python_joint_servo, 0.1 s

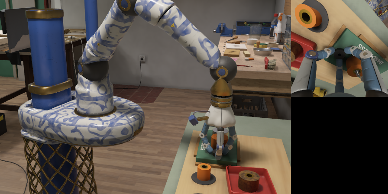R joints 23 40 26 96 -21 49 -101, 554 -39 50, 0 0 -100, -38 93 0, 29, tips 0 -22 147, 19 11 147, -20 11 147. Torso joints 508. Base. Camera 805 -899 502, -48 82 -31, 86 50 0
arm.servo_j([0.405, 0.693, 0.448, 1.672, -0.370, 0.857, -1.759])
arm.gripper.move(0.029)
arm.move_thumb(0.000, -0.022, 0.147)
arm.move_index(0.019, 0.011, 0.147)
arm.move_middle(-0.020, 0.011, 0.147)
torso.move(0.508)
base.move(0.000, 0.000, 0.000)

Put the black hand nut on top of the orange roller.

arm.servo_j([0.405, 0.692, 0.449, 1.671, -0.369, 0.859, -1.760])
arm.gripper.move(0.021)
arm.move_thumb(0.000, -0.018, 0.145)
arm.move_index(0.012, 0.007, 0.144)
arm.move_middle(-0.014, 0.008, 0.144)
